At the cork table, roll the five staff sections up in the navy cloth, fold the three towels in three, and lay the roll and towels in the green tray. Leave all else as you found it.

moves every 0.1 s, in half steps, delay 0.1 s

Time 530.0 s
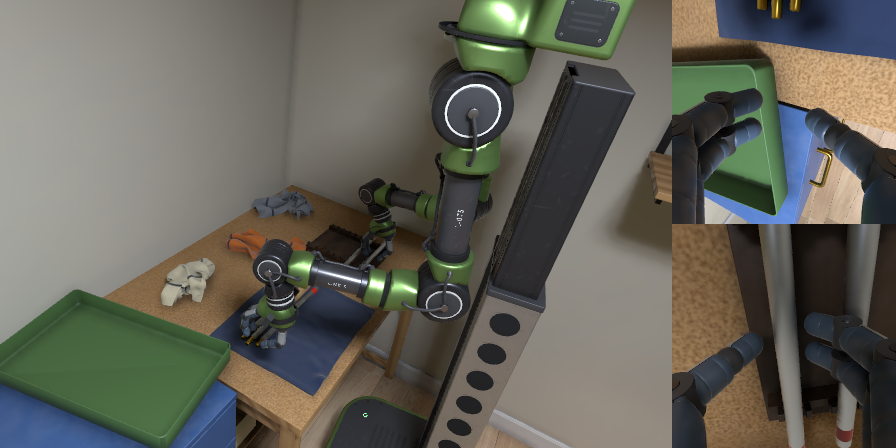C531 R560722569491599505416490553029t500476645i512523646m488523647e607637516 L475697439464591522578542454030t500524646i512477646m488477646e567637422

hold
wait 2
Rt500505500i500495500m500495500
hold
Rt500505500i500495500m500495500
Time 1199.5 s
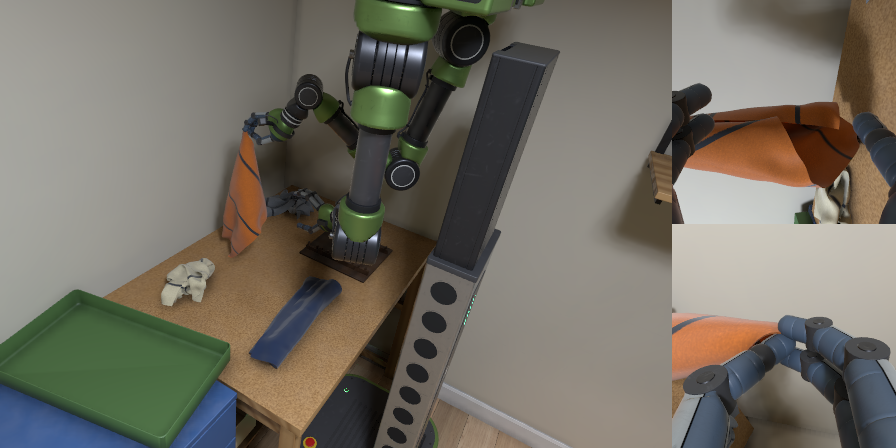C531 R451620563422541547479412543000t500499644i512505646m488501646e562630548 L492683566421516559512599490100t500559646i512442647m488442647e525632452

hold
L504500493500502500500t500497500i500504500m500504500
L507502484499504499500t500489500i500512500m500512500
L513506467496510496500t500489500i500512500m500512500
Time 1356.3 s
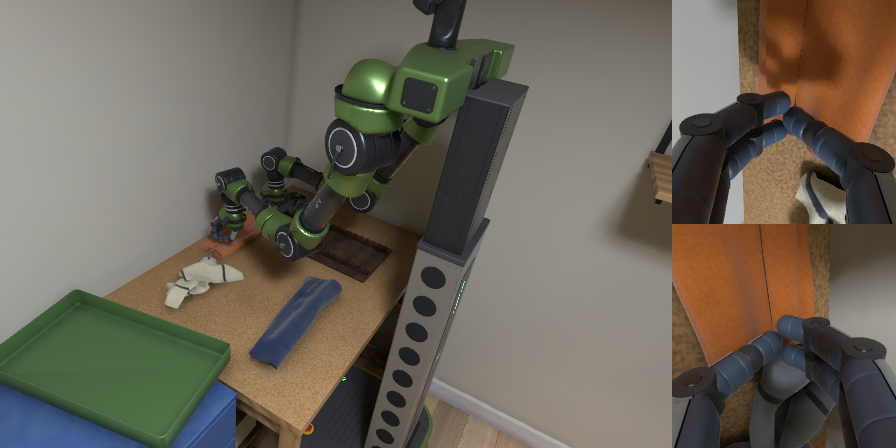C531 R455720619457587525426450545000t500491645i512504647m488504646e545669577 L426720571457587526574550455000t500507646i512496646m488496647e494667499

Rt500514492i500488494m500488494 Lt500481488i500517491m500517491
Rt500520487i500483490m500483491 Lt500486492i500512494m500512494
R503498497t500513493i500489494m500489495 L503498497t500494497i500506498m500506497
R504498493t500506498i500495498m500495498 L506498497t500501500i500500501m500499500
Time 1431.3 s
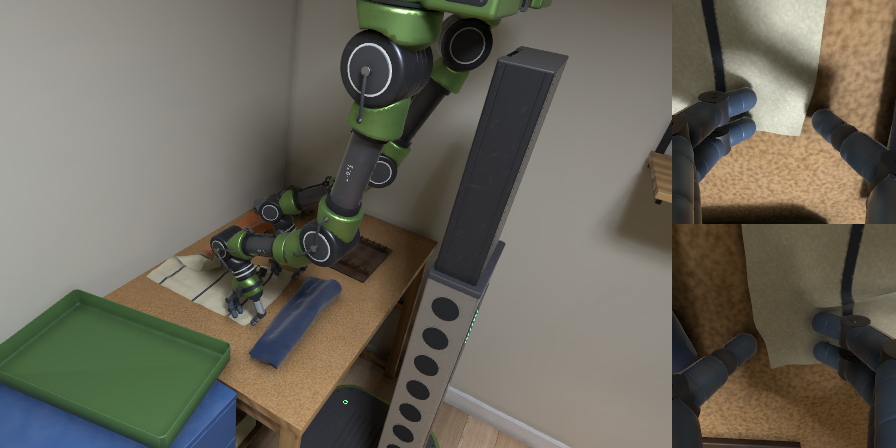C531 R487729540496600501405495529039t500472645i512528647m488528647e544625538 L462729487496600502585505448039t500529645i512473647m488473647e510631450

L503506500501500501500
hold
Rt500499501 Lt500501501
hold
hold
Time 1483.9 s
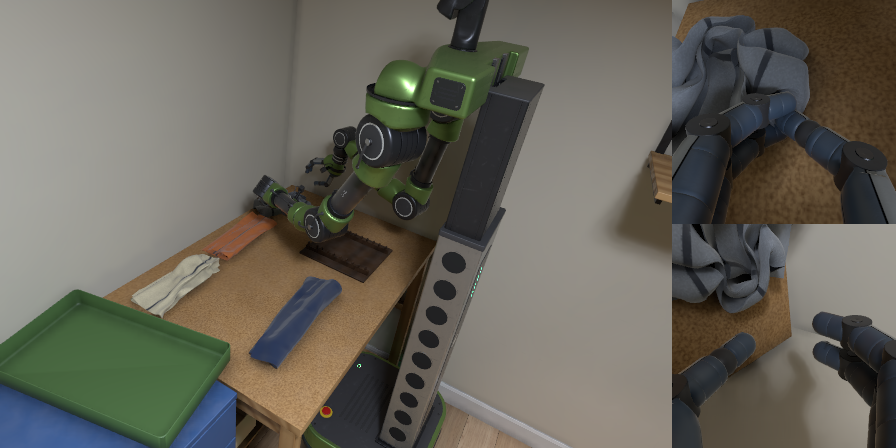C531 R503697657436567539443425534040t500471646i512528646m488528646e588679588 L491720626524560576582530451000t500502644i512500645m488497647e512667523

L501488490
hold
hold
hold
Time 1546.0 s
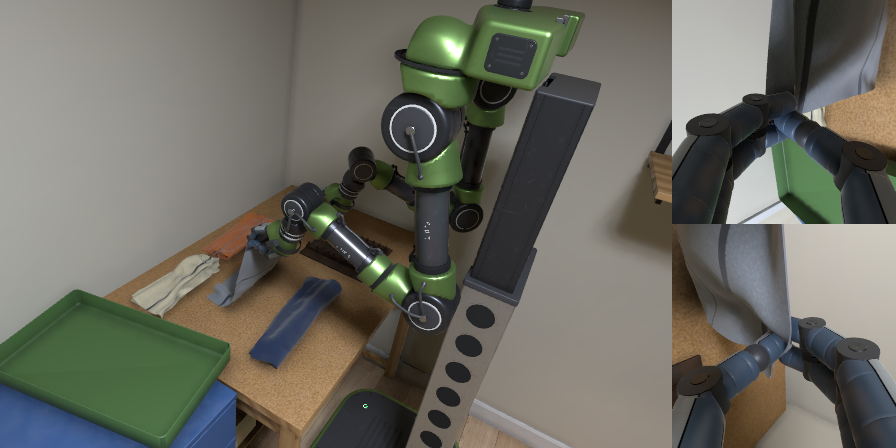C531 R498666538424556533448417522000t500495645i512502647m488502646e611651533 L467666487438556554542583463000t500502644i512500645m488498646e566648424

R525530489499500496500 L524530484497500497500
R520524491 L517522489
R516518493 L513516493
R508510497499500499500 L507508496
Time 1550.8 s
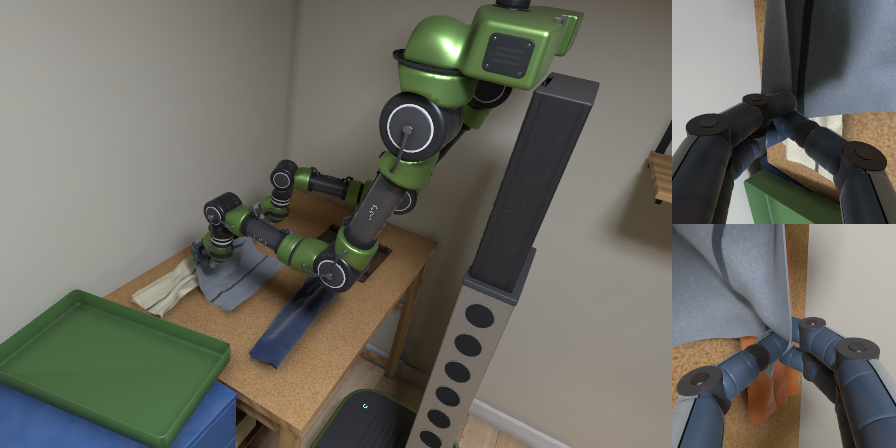C531 R453701565435571528435429528000t500495645i512502647m488502646e563644538 L424700513447571547553571453000t500502644i512500645m488498646e519648451

R485540513497500497500 L482538510499500499500
R487534513 L484532510
R492526509 L490524507
R496518507 L493516504
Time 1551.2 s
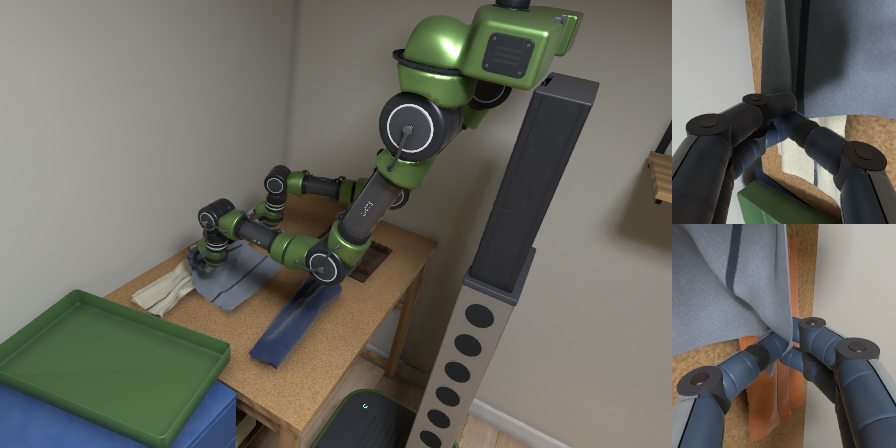C531 R449707567436572527434430528000t500495645i512502647m488502646e558642540 L420707516448571546554570453000t500502644i512500645m488498646e514646454

hold
hold
hold
hold
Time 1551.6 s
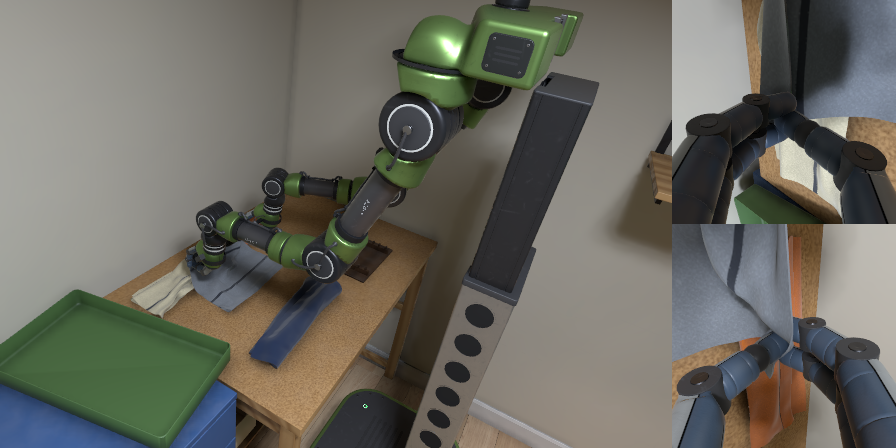C531 R448709568436572527434430528000t500495645i512502647m488502646e556641540 L419709516448571546554570453000t500502644i512500645m488498646e513646455

R507500501 L504500499499498499500
R510500499499502499500 L507500496
R517502494 L514500491497500497500
R524502490499500496500 L521500487497500497500
R530502487499500496500 L527500484497500497500
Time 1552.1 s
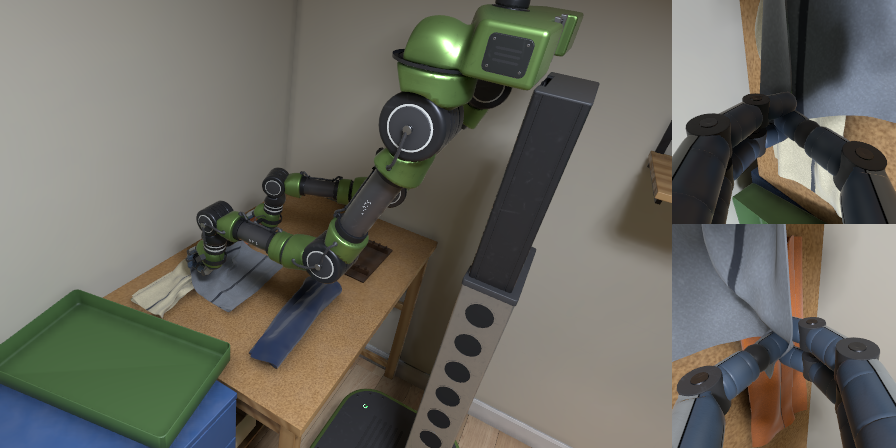C531 R449709567436572527434431529000t500495645i512502647m488502646e558641540 L420709516448572545554569452000t500502644i512500645m488498646e514646454

R532502484497500494500 L531500480496500496500
R534502483497502494500 L534502480496500496500
R537502483497502494500 L534502480496500496500
R537504483497500494500 L534504480496500496500
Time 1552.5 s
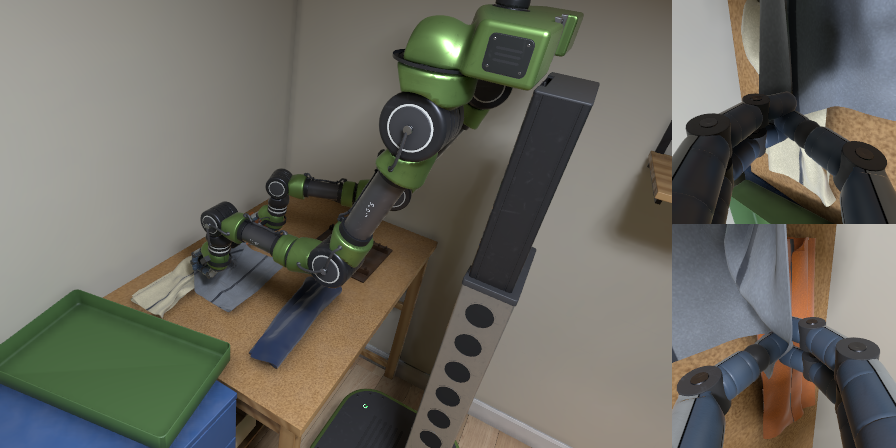C531 R454709564439574526432433529000t500495645i512502647m488502646e561643539 L425709513450575544556567451000t500502644i512500645m488498646e518647452

R537504483497500494500 L532504481496500496500
R535506481497500494500 L534504480496498496500
R535508481497500494500 L534506480496498496500
R534508483497500494500 L532506479
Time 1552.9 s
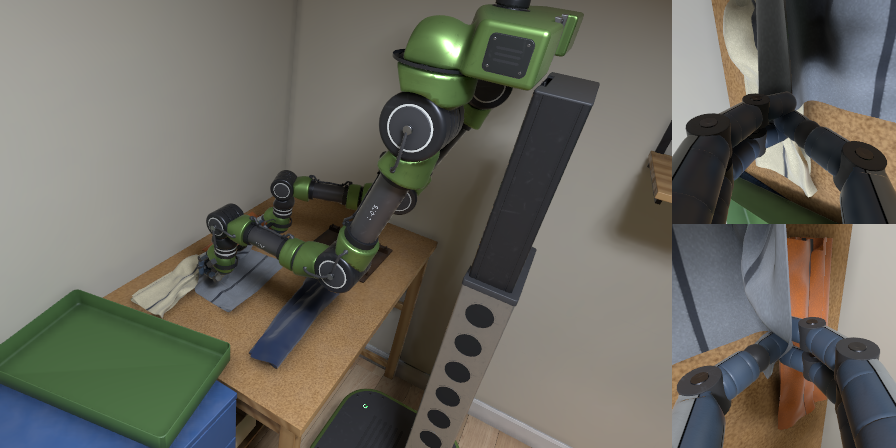C531 R459710561441576525430435530000t500495645i512502647m488502646e564645538 L430710510451576542557564449000t500502644i512500645m488498646e521648450

R537510483 L531508480496500496500
R534510483497502494500 L531508480
R534512483 L531510480496500496500
R534514483497500494500 L532514479497500494500
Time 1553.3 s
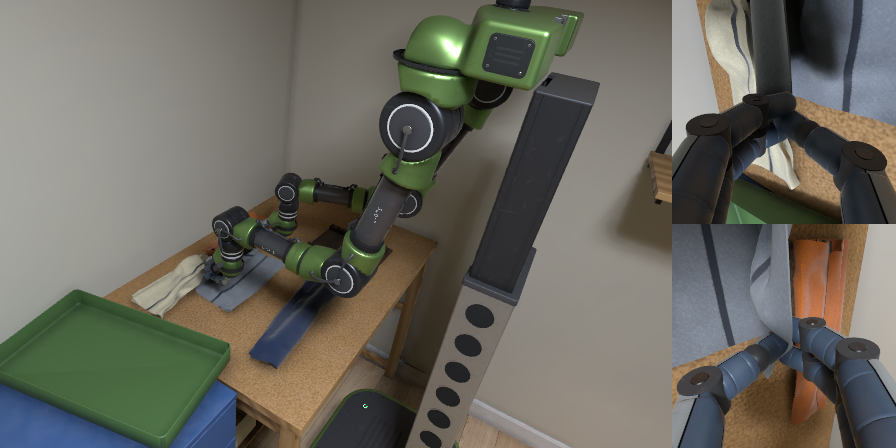C531 R465712558443579525428438531000t500495645i512502647m488502646e569647536 L436712506453578541559562448000t500502644i512500645m488498646e525650448

R534516483497500494500 L531516480497500494500
R534520483497500494500 L531520480496500496500
R532522484497500494500 L530522481496500496500
R528524489 L525522486
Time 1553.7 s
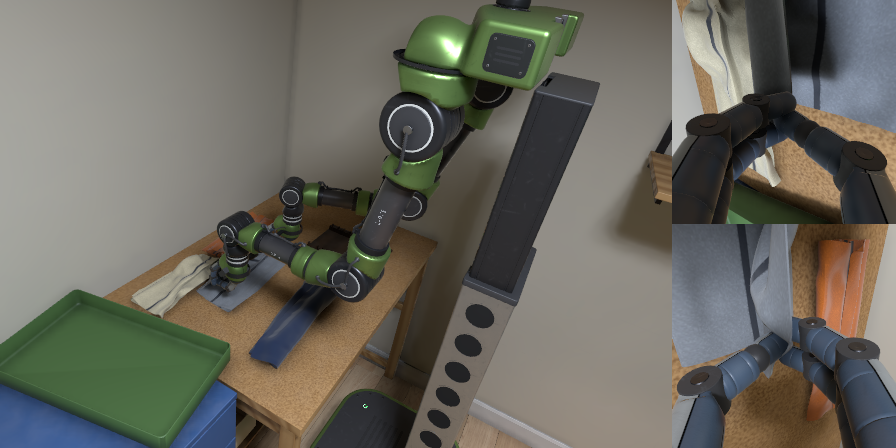C531 R470714555446581523426441532000t500495644i512502647m488502646e572648535 L441714503455581539560559447000t500502644i512500645m488498646e529650446

R524526490497500497500 L521524487497498497500
R521530493497502497500 L517528489497498497500
R518532493499502496500 L516530490
R516532496 L511530491497500497500t500480488
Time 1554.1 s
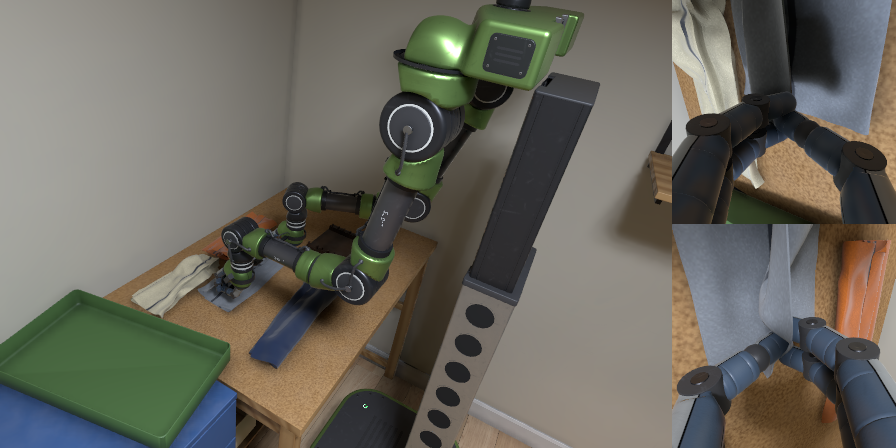C531 R473718553447582523425442532000t500495644i512502647m488502646e574648535 L444718502457582538561558446000t500502644i512500645m488498646e530651445

R511530497 L510528493
R510524499499500499500 L507522496
R507518499 L506516497
L503510497
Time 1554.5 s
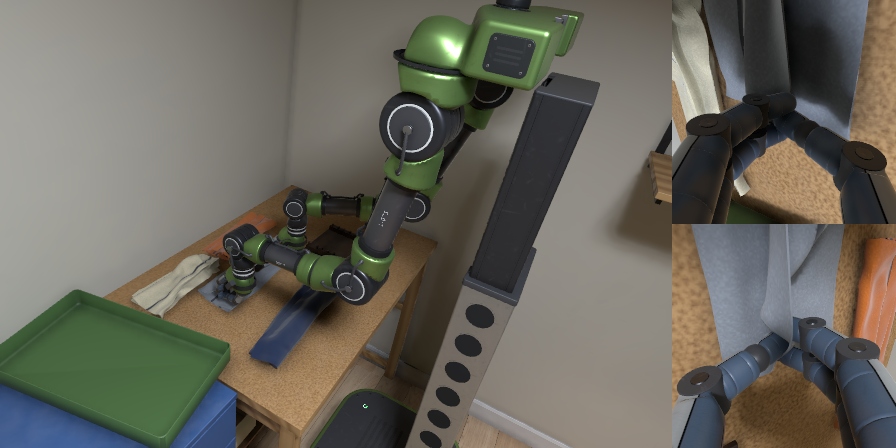C531 R474723552448582523424443532000t500495644i512502647m488502646e573648535 L445723501458583537562556445000t500502644i512500645m488498647e530651445

hold
hold
hold
R507502501 L503500497
R508502500499502501500 L507500496
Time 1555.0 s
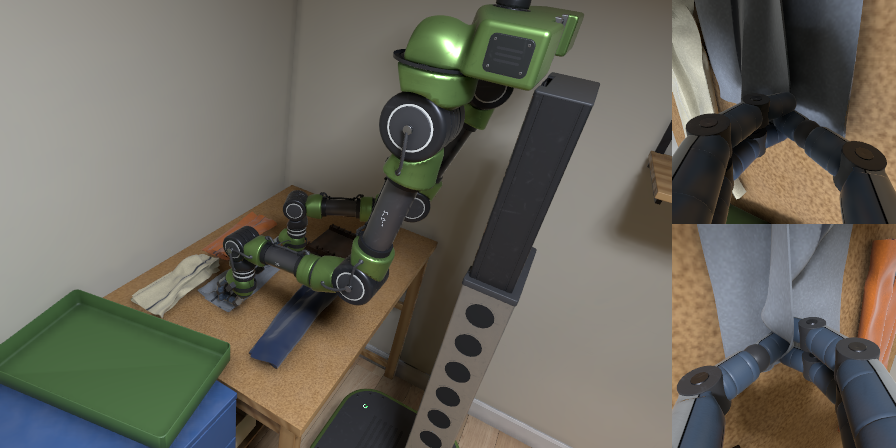C531 R474724552448583522424444532000t500495644i512502647m488502646e573648535 L445724501458583537562556445000t500502644i512500645m488498647e530651445

R510504499501506504500 L514502491503500503500
R513504496503508506500 L520502489504500504500
R514504494504508507500 L523504486506498506500
R516504493503508508500 L523504486504498507500
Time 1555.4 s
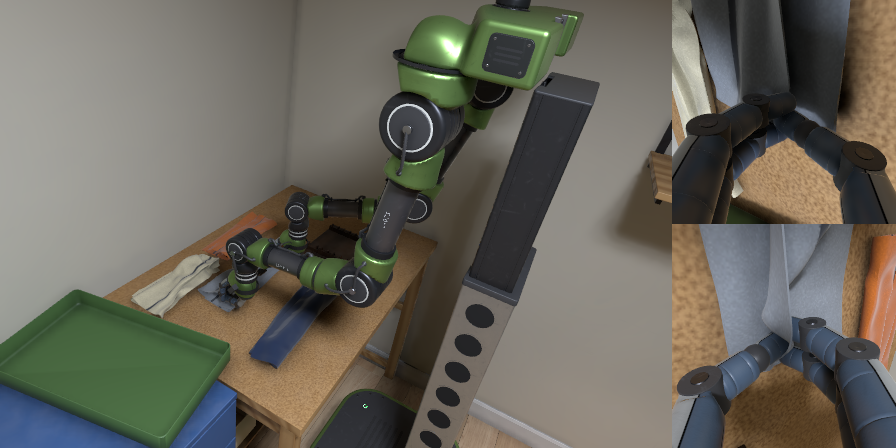C531 R475725552447581525426442534000t500495644i512502647m488502646e575648534 L447725500457581538561558446000t500502644i512500645m488498647e532651444

R514504494501508507500 L518504487504498507500
L513504490
L507502496503500503500
hold
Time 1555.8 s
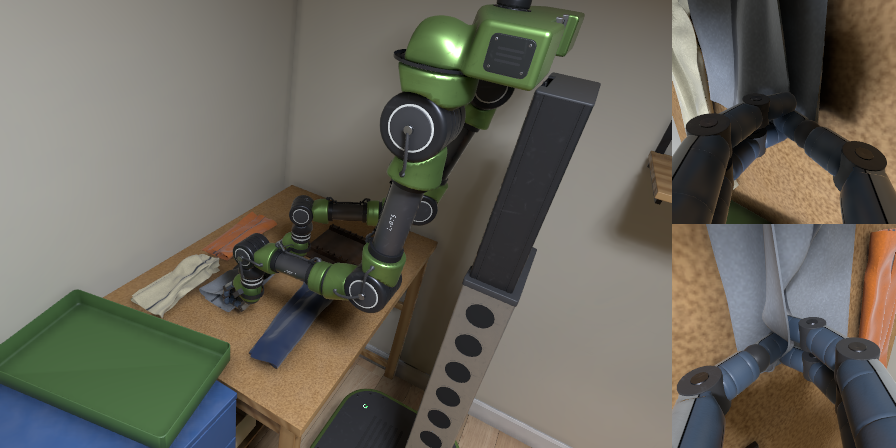C531 R476725551445579528430439536000t500495644i512502647m488502646e578649534 L450725498454579540559561448000t500502644i512500645m488498646e537652441

R504502501500502500500
L503500497
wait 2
R508500500t500518490i500484491m500487493 L504498496t500484490i500512493m500515492
R511498500t500502497i500501497m500502498 L506498494t500501497i500497498m500499497
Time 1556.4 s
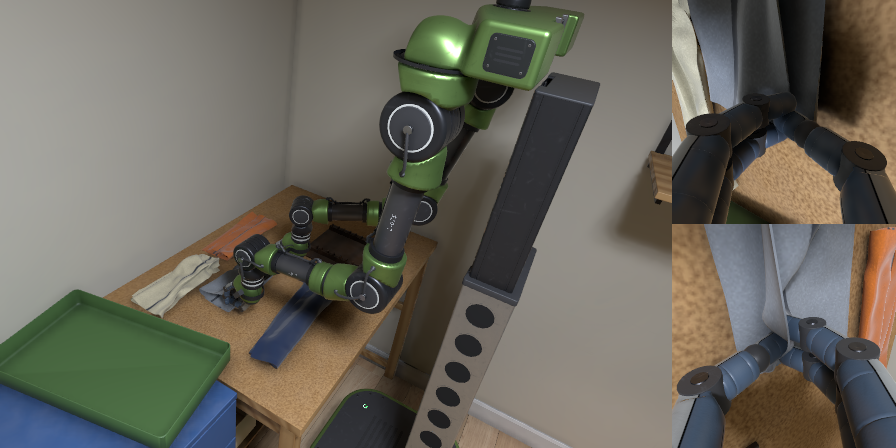C531 R476725551445579528430438536000t500495644i512502647m488502646e578649533 L450725498453579541559562448000t500502644i512499645m488498647e537652440

R511498500t500483500i500519499m500517500 L507496493t500520501i500483501m500483500
R511498500t500479501i500526500m500523501 L507496493t500526502i500477501m500477500
R510496499t500475502i500523499m500524501 L507494493t500527503m500477501
R511496497t500487501i500512500m500514501 L508496494t500514501i500486501
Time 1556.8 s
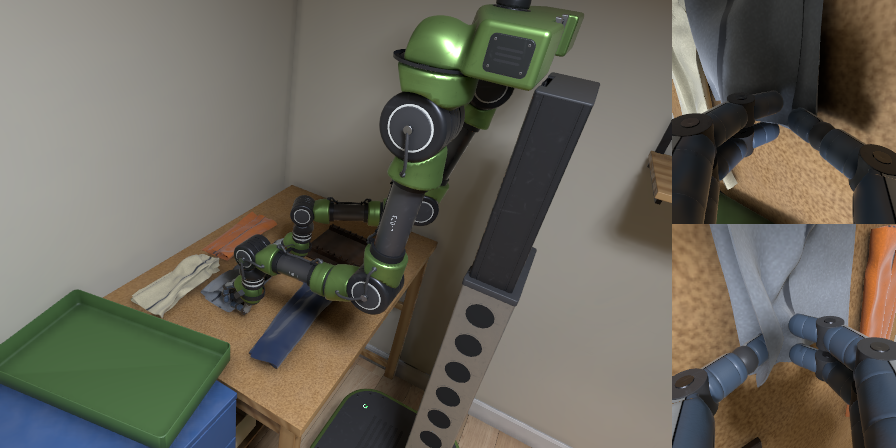C531 R478724551445579528430439536024t500479645i512521647m488519646e580650533 L450725497453579541559562448022t500521645i512482646m488482646e538652439

R508494497t500495500m500506500 L508496494t500504500
R508496497m500501500 L507496496m500498500
R508494497i500499500 L507494496i500498500
R508494497 L507494496
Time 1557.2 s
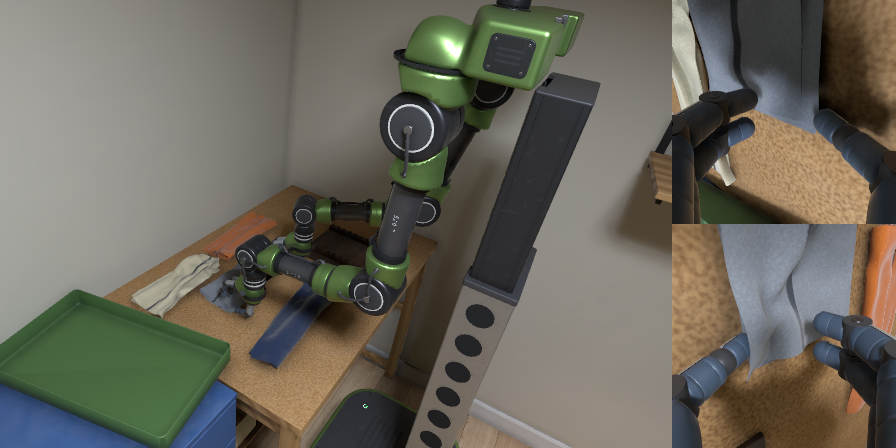C531 R479724550445579528430439536040t500471645i512529647m488528647e581650533 L451724496453579540559562448040t500530645i512473647m488472646e539652439

R513492496 L511492491
R518490493 L517488489
R530480484 L527478481
R540470480 L535468476
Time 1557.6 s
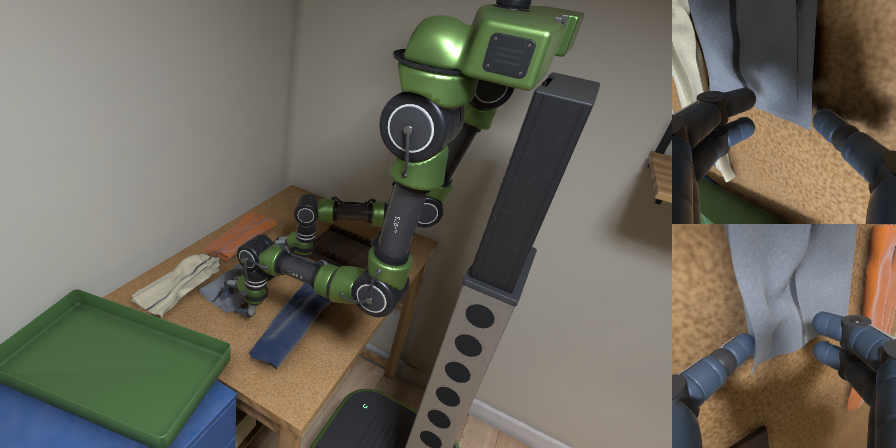C531 R480723550446579528430439536040t500471645i512528647m488528647e583650533 L453723495453579540559562448040t500529645i512472647m488472646e541652438

R544456479 L541454473
R542444480 L541444476
R538434484 L535432479
R535428487 L531426483
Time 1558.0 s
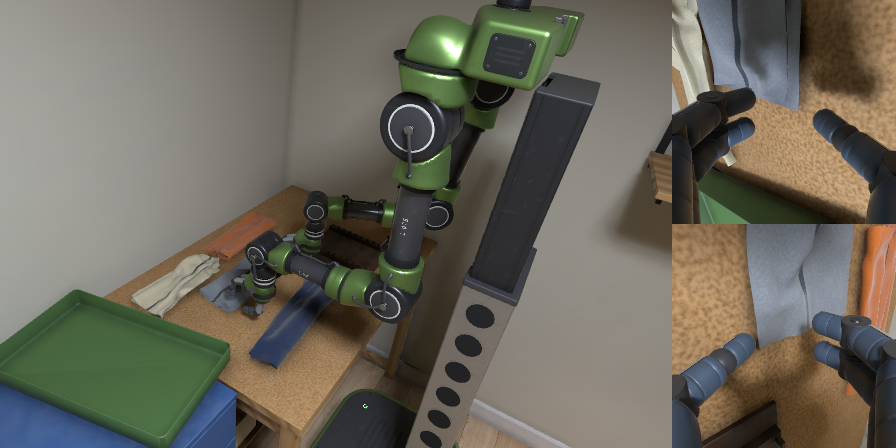C531 R487716546445579528430439536040t500471645i512528647m488528647e591651532 L459716491453579541559562448040t500529645i512472647m488472646e548652434

R527428490 L524426487
R520432494 L517430491
R511444497 L511444494
R507460499 L506460497
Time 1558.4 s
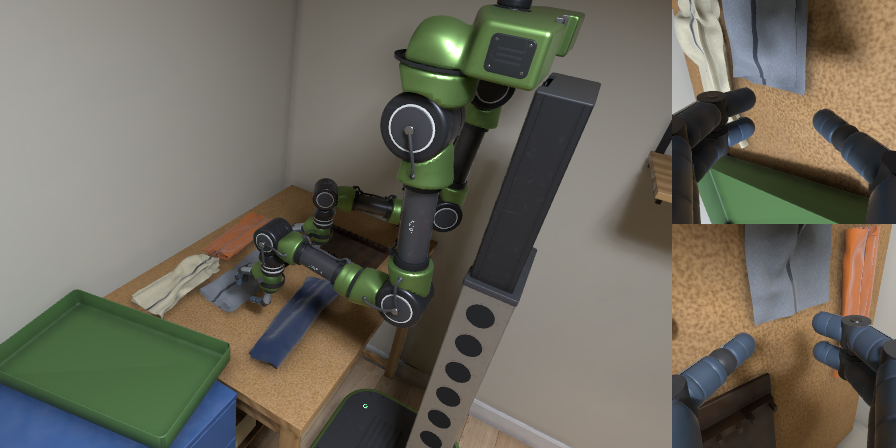C531 R492704544445579528430439536040t500471645i512528647m488528647e596652532 L463704488453579540559562448040t500529645i512472647m488472646e553651431

R503478500
L501490499
hold
hold
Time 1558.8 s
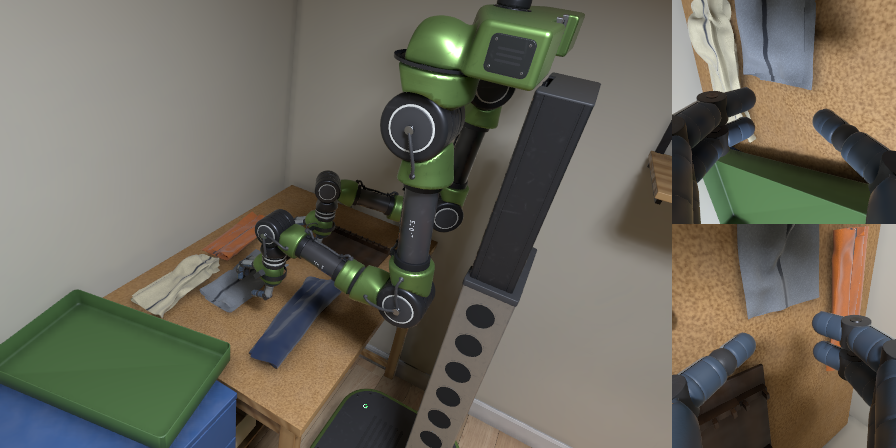C531 R492699544445579528430439536040t500471645i512528647m488528647e596652532 L464699488453579540559562448040t500529645i512472647m488472646e553651431

hold
B503498500
B512492500
B525483500
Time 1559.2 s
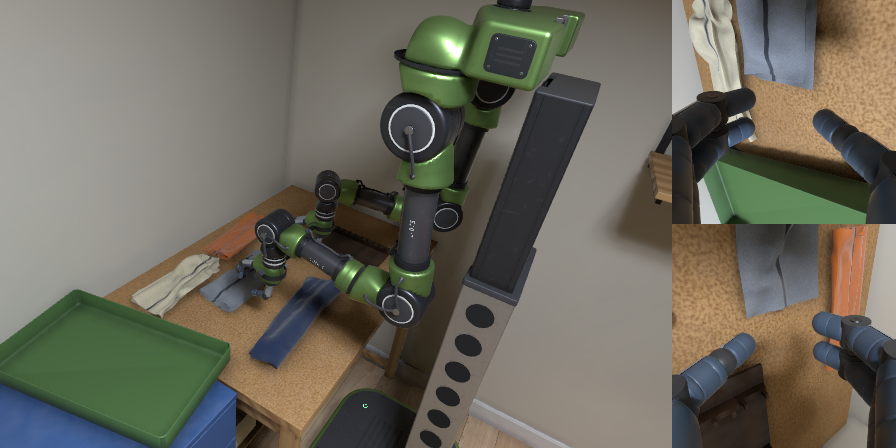C531 R492699545445579528430439536040t500471645i512528647m488528647e596652532 L463699488453579541559562448040t500529645i512472647m488472646e553651431

B537475501
B545470501
B548468500
B547469500
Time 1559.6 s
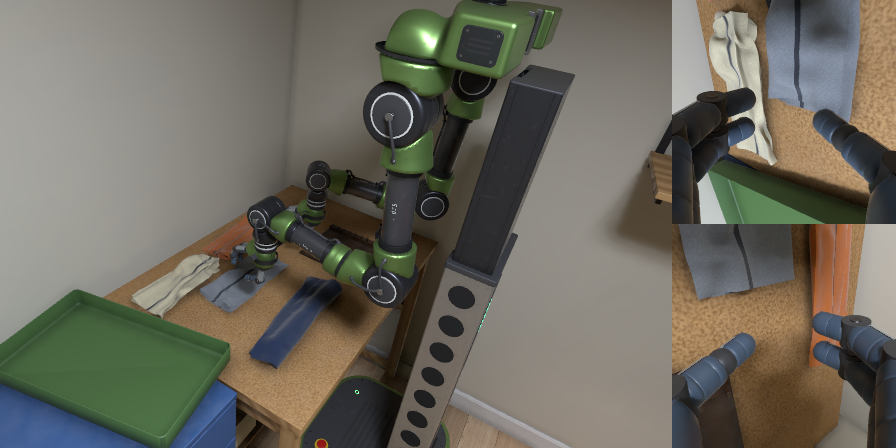C531 R484699563445579528430439536040t500471645i512528647m488528647e589652547 L455699506453579540559562448040t500529645i512472647m488472646e546651446

B541472501
B532478501
B519487500
B507495500
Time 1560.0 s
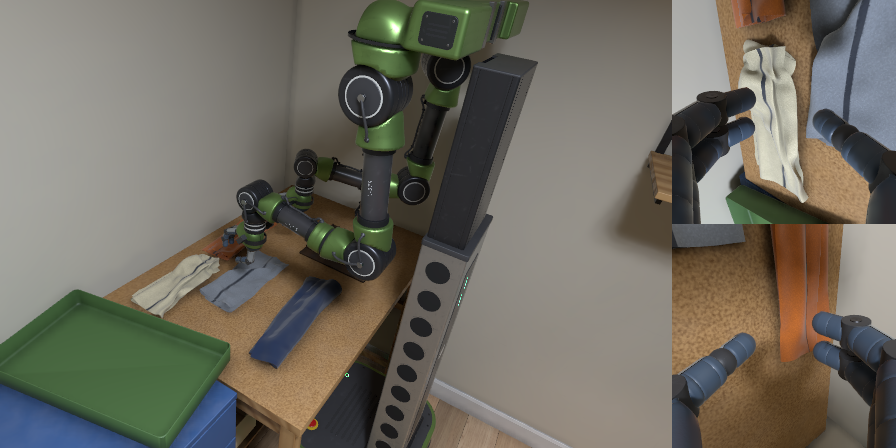C531 R475699582445579527430439537040t500471645i512528647m488528647e580652569 L446699525453579540559561448040t500529645i512472647m488472646e537651467

hold
hold
hold
hold
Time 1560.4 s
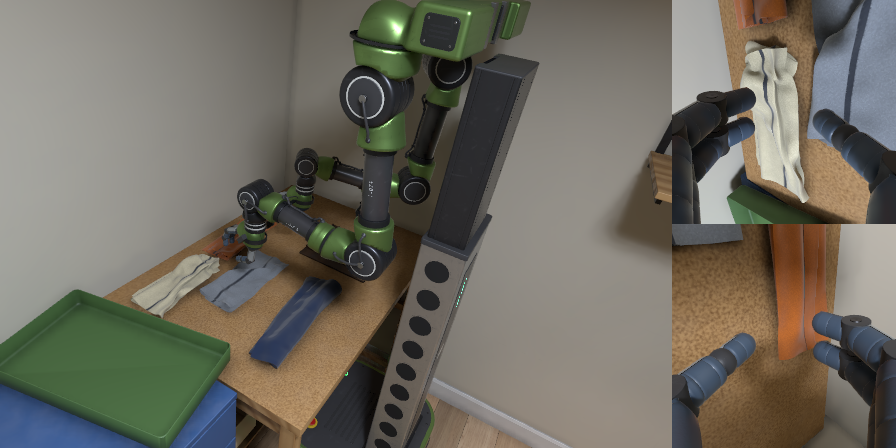C531 R476699580445579528430438536040t500471645i512528647m488528647e580652569 L447699524453578541559562449040t500529645i512472647m488472646e537651467

hold
hold
L503498500
hold
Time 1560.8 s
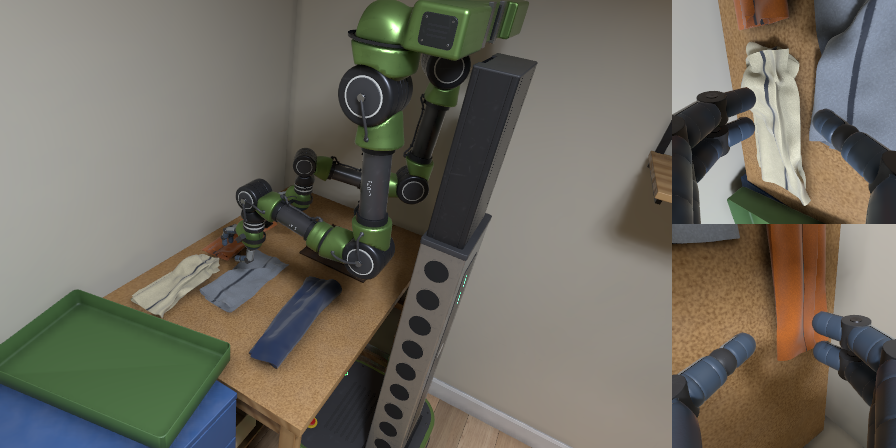C531 R475699582445579528430439536040t500471645i512528647m488528647e579652569 L446699525453579540559562448040t500529645i512472647m488472646e536651468

hold
hold
hold
R500502506499500499500t500498500i500502500m500502500 L499502507499500499500t500502500i500498500m500498500
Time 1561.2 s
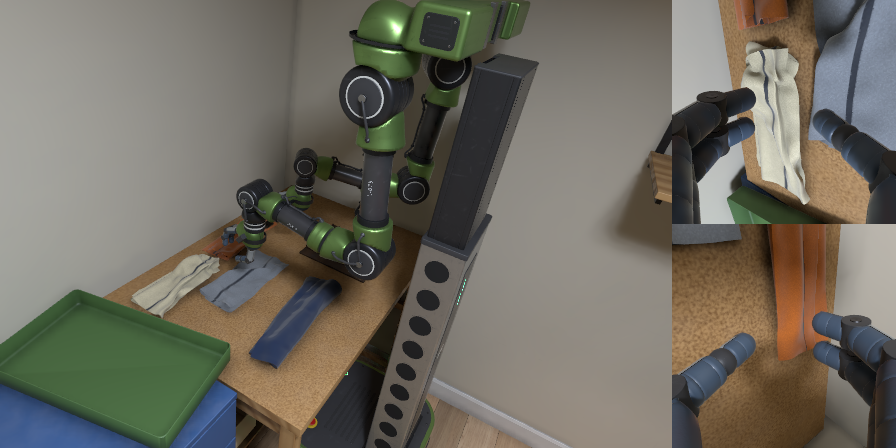C531 R475699581445579528430439536040t500471645i512528647m488528647e579652569 L447699524453579540559562448040t500529645i512472647m488472646e536651468

R499504513499500496500t500497500i500503500m500503500 L499504516497498497500t500503500i500497500m500497500
R497508525494502492500 L496508530494496492500
R495512540493504487500 L492512545490494487500
R489518554490504482500 L488518561489492483500
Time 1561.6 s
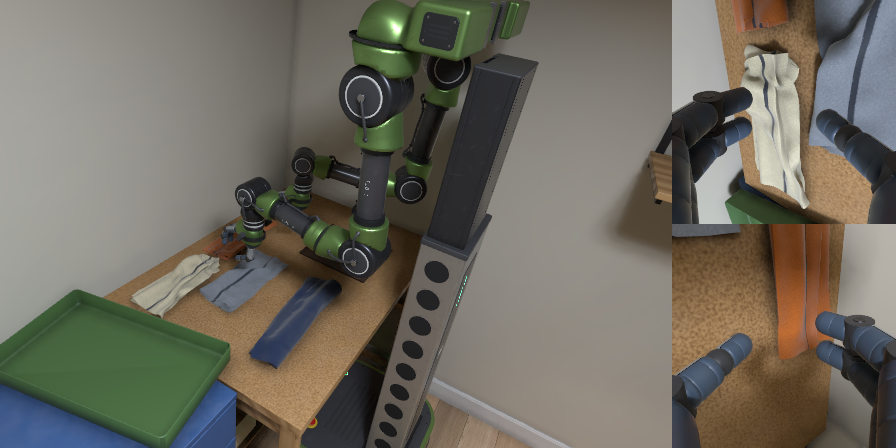C531 R475700585449582526428443538045t500468645i512531647m488531647e576652569 L446700529456582537563558448046t500532645i512470647m488469646e531652470

R488522564489504480500 L483520571487490482500
R486522568489504477500 L483522576487488482500
R489522568487506479500 L483522576489488483500
R489522568490506482500 L485522578491490483500
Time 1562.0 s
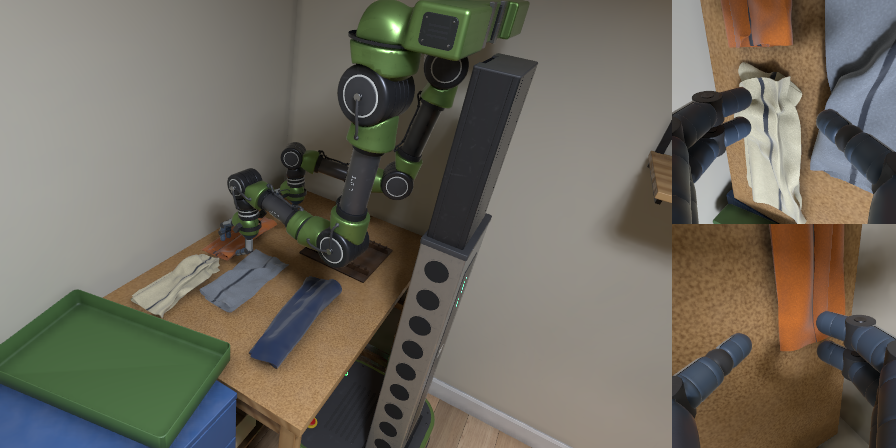C531 R473704594459588522423453543045t500468645i512531647m488531647e568651571 L443704540462588529571548448046t500532645i512469647m488469646e521652477

R490522567491506486500 L485522575493490484500
R490520561493506490500 L486520571494490486500
R492518554494506492500 L488518561493490487500
R493514541496504493500 L490512547494492489500
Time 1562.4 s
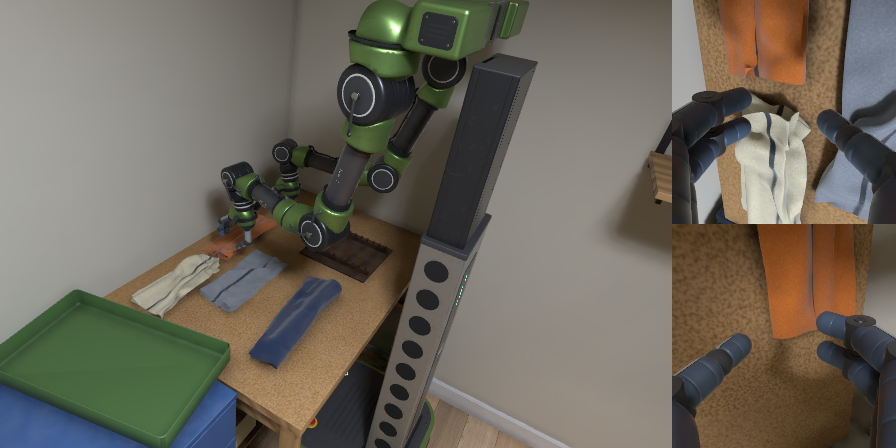C531 R471709607468593518421463549045t500468645i512531647m488531647e557648577 L440709553469593521579538451046t500532645i512469647m488469646e507648491

R496508527497502494500 L494508531
R499502513 L499504516499498496500
R501500504
hold
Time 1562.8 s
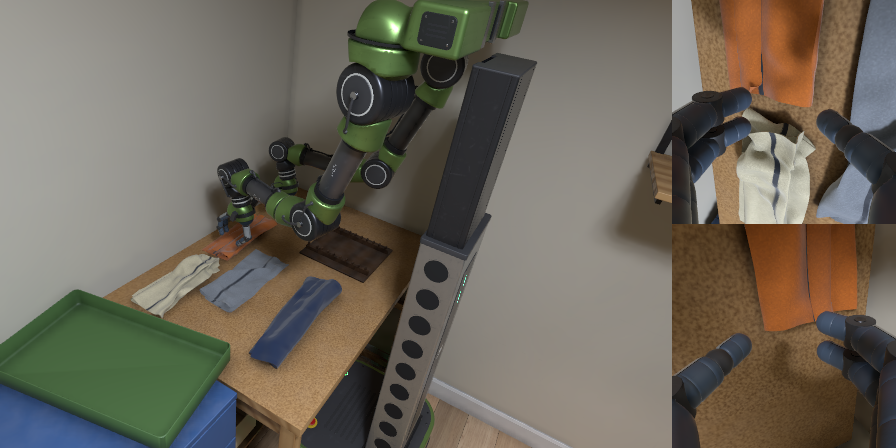C531 R470710610470594517420466550045t500468645i512531647m488531647e554647579 L439710558471594519581534452046t500532645i512469647m488469646e503647495

hold
hold
hold
hold
hold
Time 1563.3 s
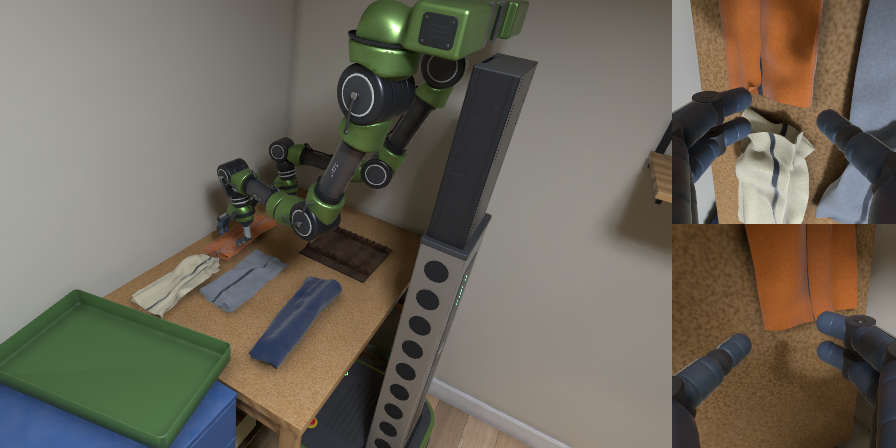C531 R470710610470594517420466550045t500468645i512531647m488531647e553647579 L439710558472594519581534452046t500532645i512469647m488469646e503647496

R501508499e499510501 L501508499e497508503
R501522499e499524501 L501522499e497524503
R503534500e499536501 L501534499e497536503
R501534499e499536501 L501534499e497536503
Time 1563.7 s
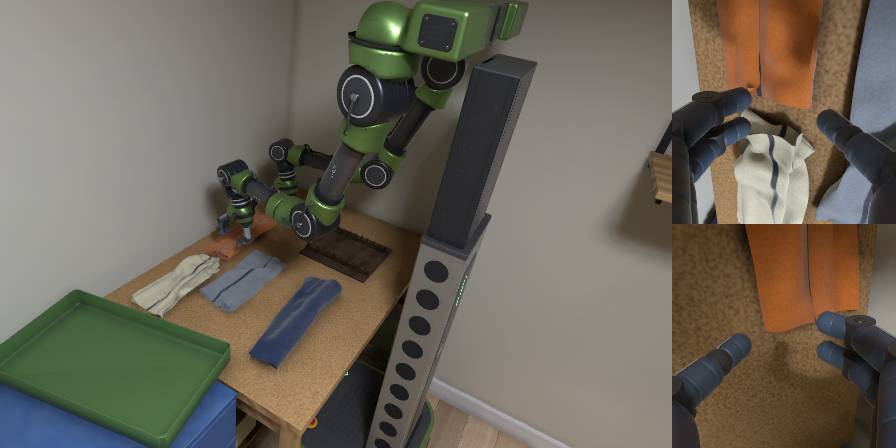C531 R470712610470594517420466550045t500468645i512531647m488531647e553648579 L439712558472594519581534452046t500532645i512469647m488469646e503648496

R501522499e499524501 Le499524501
L501508499
hold
hold
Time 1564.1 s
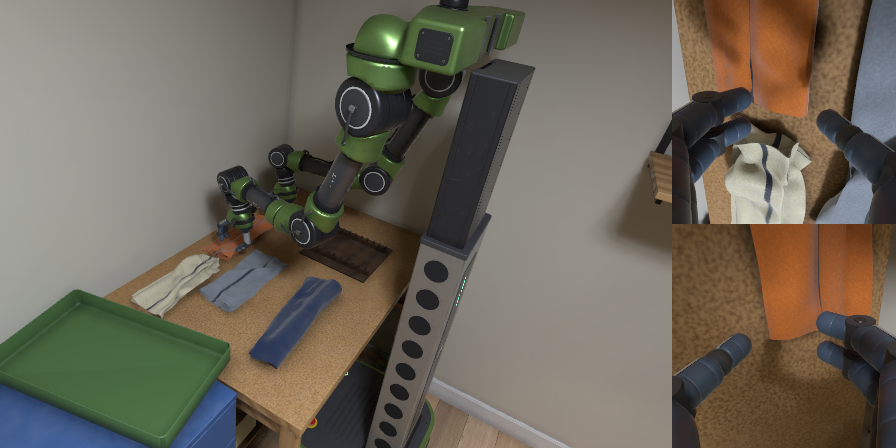C531 R470716610470594517420466550045t500468645i512531647m488531647e554653579 L439716558472594519581534452046t500532645i512469647m488469646e503653496

hold
hold
hold
R500500500499500499500 L500500500499500499500
R499500501 L500502503497500497500
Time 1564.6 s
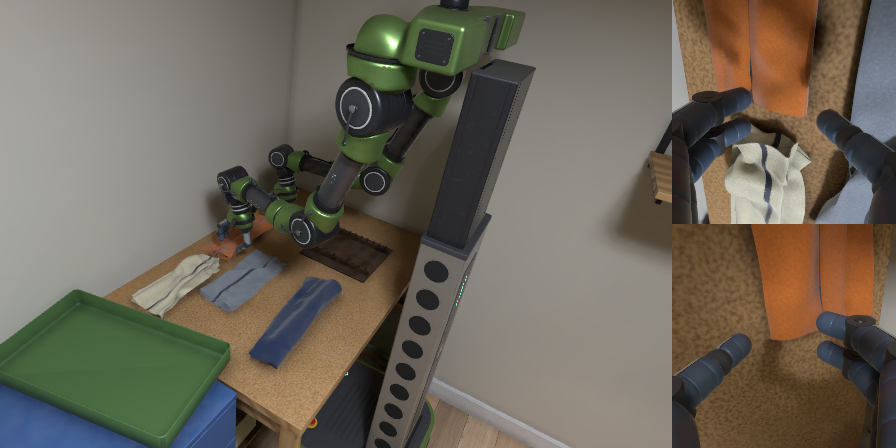C531 R470716610470594517420466550045t500468645i512531647m488531647e554653579 L439716558472594519581534452046t500532645i512469647m488469646e503653496

R494504503497500494500 L499506504494500494500
R490508504496500490500 L496510507494500492500
R486514506494500486500 L494516509491502489500
R486518506493500484500 L493518510490502487500
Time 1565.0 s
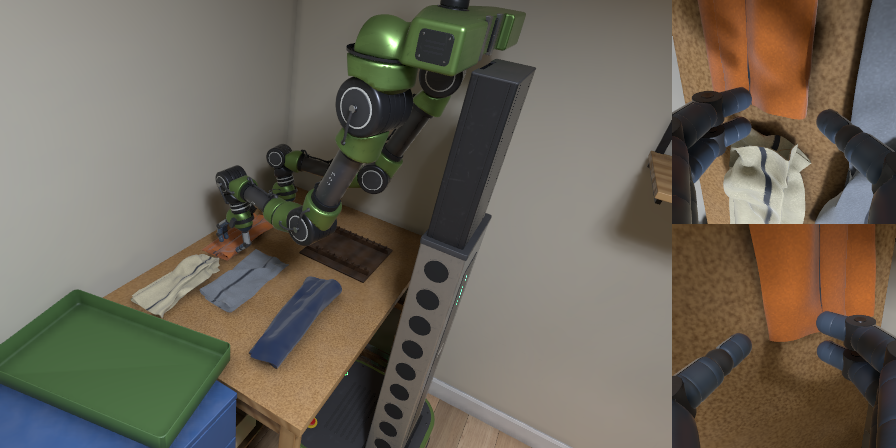C531 R469717611473595515419469550045t500468645i512531647m488531647e551652581 L439717558474595517582531451046t500532645i512469647m488469646e501652498

R486522506491500483500 L493522510489502486500
R489524506491498483500 L493524510490500484500
R490526504490498484500 L493526507490500484500
R492528503490500484500 L493528507490500484500
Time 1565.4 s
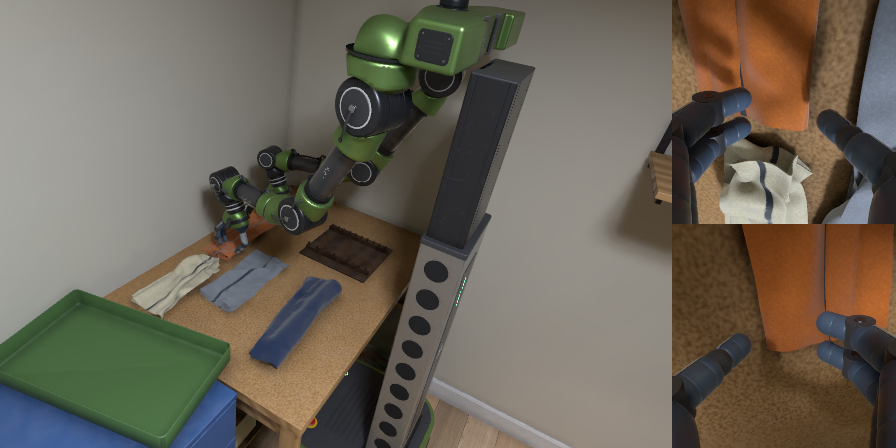C531 R466721612482598511417479551045t500468645i512531647m488531647e541647584 L437721560483598511583521449046t500532645i512469647m488469646e494648504

R493528501491500486500 L494528506491500486500
R494526503493500487500 L496526504493500487500
R499520501494500492500 L499520501494500492500
R500514500496500493500 L500514500496500493500
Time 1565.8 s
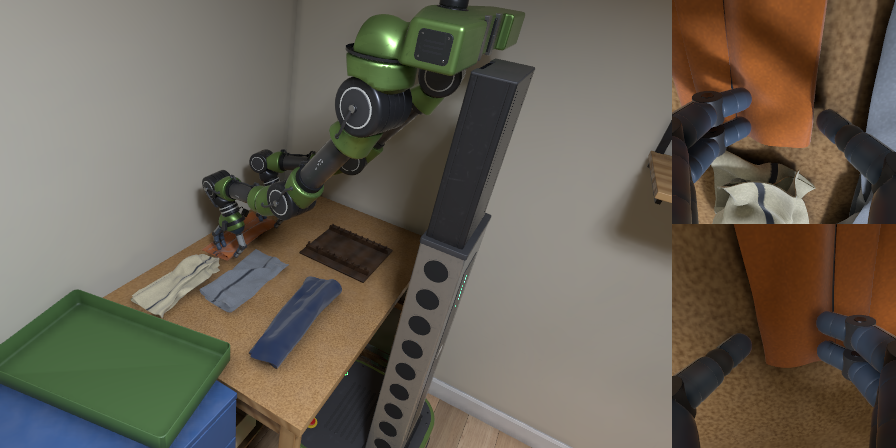C531 R465727613491599505415490552045t500468645i512531647m488531647e531641589 L436727561491599505585510448046t500532645i512469647m488469646e486641511

hold
hold
hold
hold
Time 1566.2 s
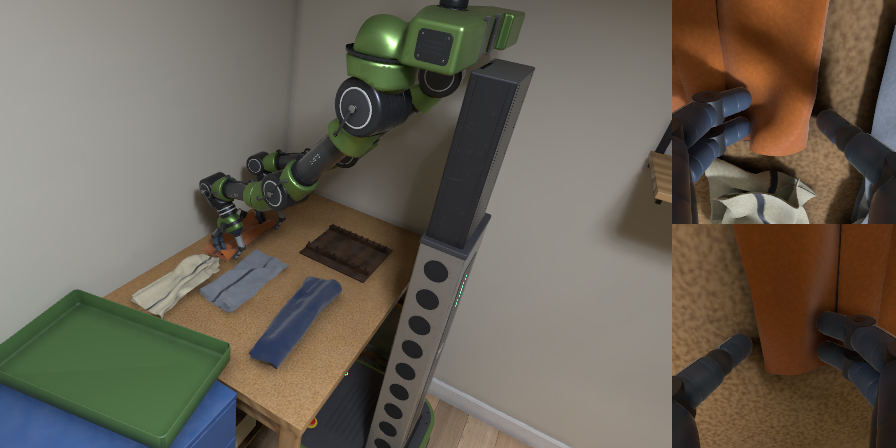C531 R465728613494600503415493552045t500468645i512531647m488531647e527637591 L436728561494600503585507448046t500532645i512469647m488469646e483638514

R500500500t500503501i500496500m500496500 L501500499t500496500i500504500m500504500
Rt500504501i500495500m500495500 L500500500i500505500m500505500
R499500501i500495500m500495500 L499500501t500496500i500505500
R497500503t500506500i500495500m500495500 L496500501t500496500i500505500m500505500
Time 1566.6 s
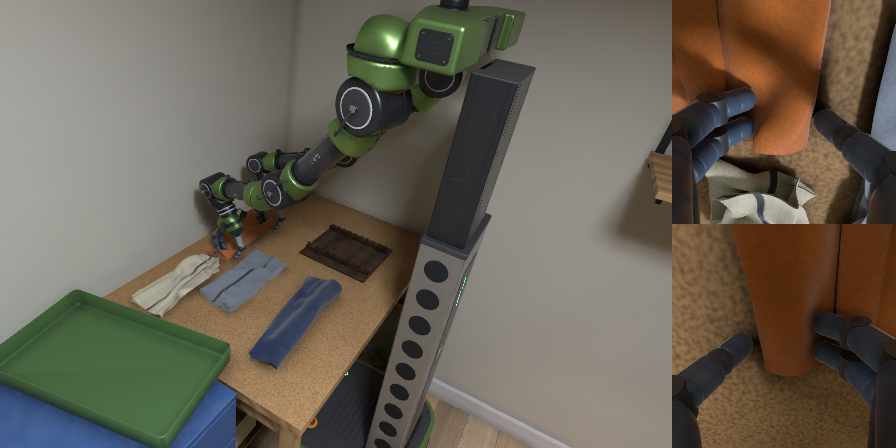C531 R465728613495600503415494552041t500469646i512527647m488528647e526636591 L436728561494600503585506448040t500530645i512473647m488472646e483638514

R496502504t500506499i500495500m500495500 L496500501t500496500i500505500m500505500
R496502504t500506499i500495500m500495500 L494500503t500496500i500505500m500505500
R497500503t500506500i500495500m500495500 Lt500496500i500505500m500505500
R497500503t500505500i500495500m500495500 L497500503t500495500i500505500m500505500
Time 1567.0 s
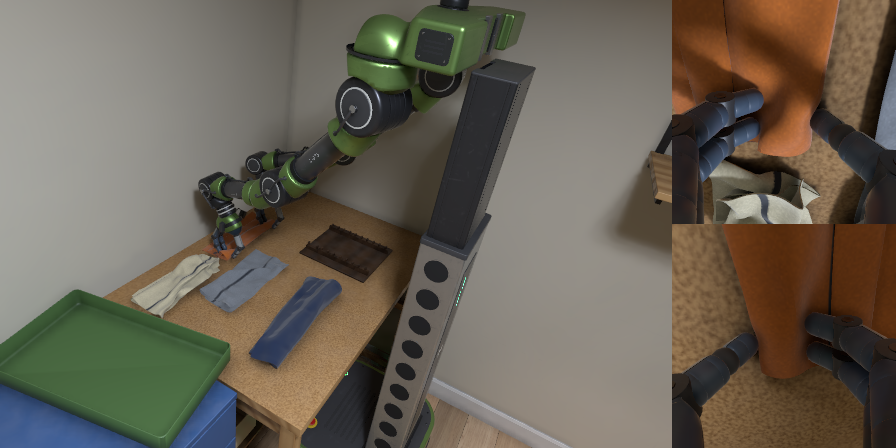C531 R464728613494600503415494552030t500475645i512521647m488522647e525635592 L435728562495600503585506448031t500526645i512479647m488477647e481636515

R499500501t500505500i500495500m500495500 L499500501i500505500m500505500
R499500501t500506500i500495500m500495500 L497500500t500495500i500505500m500505500
R499500501i500494500m500495500 L497500500t500495500i500506500m500505500
R499500501t500506500i500494500m500494500 Lt500495500i500506500m500505500
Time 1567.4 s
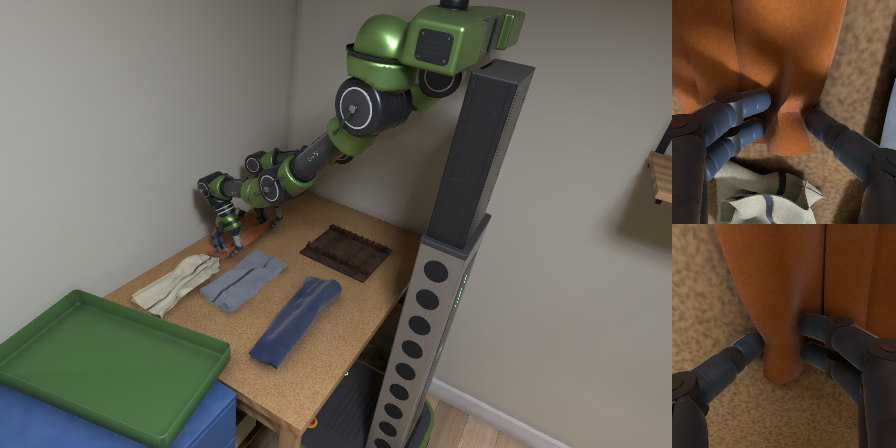C531 R463728614494600503415493552022t500478646i512517647m488518647e524634592 L434728562494600503585507448024t500522645i512483647m488481647e480635516

R497500503t500507500i500494500m500494500 L499500501t500495500i500506500m500506500
Rt500507499i500494499m500494499 L497500500t500495500i500507499m500506500
R499502501t500502499i500493499m500494499 Lt500494500i500507499m500506500
R499500501i500494500m500494500 L499502499t500494499i500507499m500506499
